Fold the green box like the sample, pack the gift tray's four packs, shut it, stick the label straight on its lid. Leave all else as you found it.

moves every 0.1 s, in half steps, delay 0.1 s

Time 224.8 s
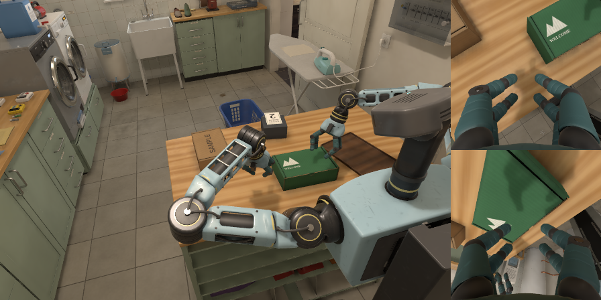C539 R578680466466592483578518439045t519470631i519531631m481530631r481469631e665619441 L513675438514590540594500467026t519521631i519479631m481479631r481521631e463637353

R539482529532434500500
R541482528532434500500
R540482526531436499500
R540484526531436499500
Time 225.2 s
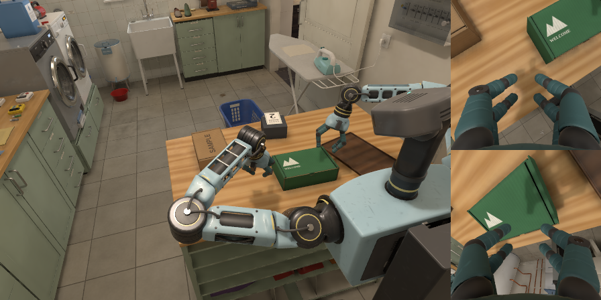C539 R584677471471595488594526476045t519470631i519531631m481530631r481469631e668620441 L513675438515590540594499467026t519521631i519479631m481479631r481521631e463637353

R540484526531436499500
R535486522527444499500
R524490514516462500500
hold
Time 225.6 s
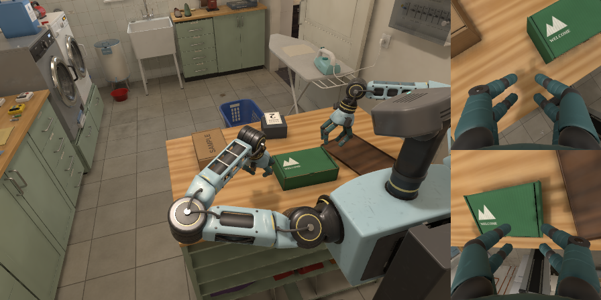C539 R589675475474596494596526509045t519470631i519531631m481530631r481469631e670621440 L513675438515590540594500467026t519521631i519479631m481479631r481521631e463637353

hold
hold
hold
hold
B499502499
